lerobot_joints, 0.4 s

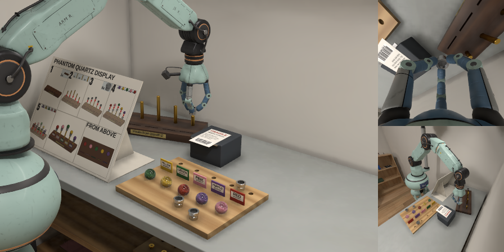R joints 6 48 71 1 54 -27, 600 -71 126, -1 0 -100, 94 34 -1, 20, tips 0 -16 145, 19 9 146, -14 9 145. Torso joints 282. Base. Camera -584 -999 683, 72 58 -38, 63 -78 1
{"j1.pos": 6.5, "j2.pos": 47.5, "j3.pos": 71.5, "j4.pos": 0.8, "j5.pos": 53.9, "j6.pos": -26.8, "grip.pos": 14, "thumb_x.pos": 0.0, "thumb_y.pos": -16.1, "thumb_z.pos": 144.7, "index_x.pos": 19.2, "index_y.pos": 9.4, "index_z.pos": 146.1, "middle_x.pos": -13.6, "middle_y.pos": 8.8, "middle_z.pos": 144.6, "t1.pos": 282.4, "forward.pos": 0.0, "left.pos": 0.0, "turn_left.pos": 0.0}

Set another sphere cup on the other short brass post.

{"j1.pos": 1.7, "j2.pos": 59.2, "j3.pos": 48.5, "j4.pos": 0.2, "j5.pos": 64.8, "j6.pos": -21.7, "grip.pos": 3, "thumb_x.pos": 1.0, "thumb_y.pos": -3.1, "thumb_z.pos": 138.7, "index_x.pos": -6.8, "index_y.pos": -1.6, "index_z.pos": 131.1, "middle_x.pos": 5.4, "middle_y.pos": 2.4, "middle_z.pos": 133.6, "t1.pos": 282.4, "forward.pos": 0.0, "left.pos": 0.0, "turn_left.pos": 0.0}
